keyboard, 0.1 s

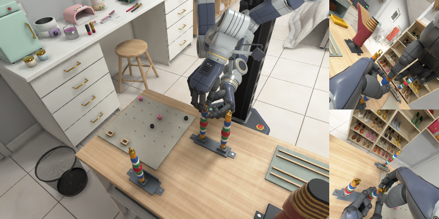R 83 460 466, 0 100 0, -75 0 -66, 8, tips 16 35 124, 24 59 125, 5 58 125, -9 40 61, -21 40 55. L 85 497 467, -89 17 -43, -44 0 90, 5, tips 15 -34 124, 15 -63 125, 7 -45 63, -10 -43 56, -22 -42 51. Base. Camera 652, -7 71 70, 100 9 0

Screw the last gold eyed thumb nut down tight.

R> e1 x8 little 0 0 -1 L> x5
